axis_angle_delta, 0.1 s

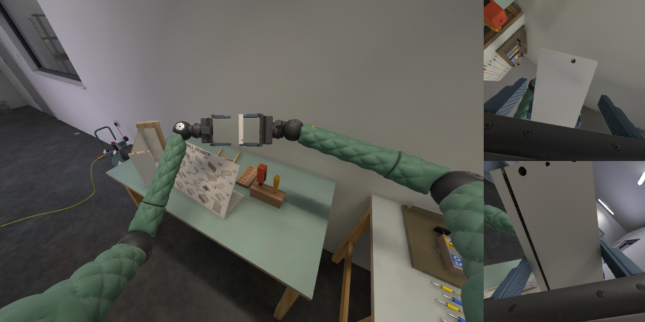R 767 -3 467, 0 100 0, 50 0 87, 100. L 850 60 421, 0 -100 0, 50 0 87, 110. Base. Camera 153 -2 801, 78 0 -63, 0 -100 0

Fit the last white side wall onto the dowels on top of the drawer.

right position: 0.0 0.0 0.0; rotation: 0.75 -0.65 0.08 0.1; gripper: 9.0
left position: 0.0 -0.4 0.0
base: 0.0 0.0 0.0
